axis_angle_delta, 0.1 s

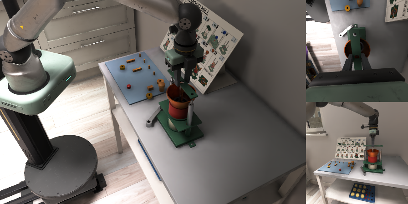R 667 66 236, 0 0 -100, 69 72 0, 26. Camera 821 -591 806, -26 66 -71, 93 36 -1

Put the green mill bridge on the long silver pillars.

position: 0.0 0.0 -0.3; gripper: 0.0
